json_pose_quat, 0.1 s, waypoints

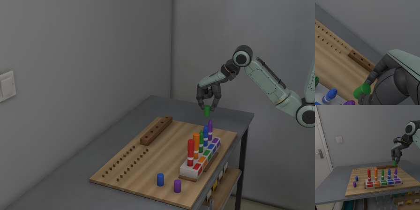R 487 158 207, 0 -1 -100, 98 20 0, 8, tips 19 37 149, 21 76 150, 8 53 76, -14 51 68. Base. Camera -293 1582 899, 54 -74 -39, -81 -59 0
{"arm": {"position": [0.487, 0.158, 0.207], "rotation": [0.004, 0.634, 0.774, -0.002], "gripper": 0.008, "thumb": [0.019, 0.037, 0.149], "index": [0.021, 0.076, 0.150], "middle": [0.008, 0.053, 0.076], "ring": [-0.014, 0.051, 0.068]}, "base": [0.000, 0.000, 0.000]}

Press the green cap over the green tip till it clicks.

{"arm": {"position": [0.465, 0.205, 0.217], "rotation": [0.001, 0.632, 0.775, -0.001], "gripper": 0.000, "thumb": [0.020, 0.050, 0.146], "index": [0.022, 0.065, 0.147]}}
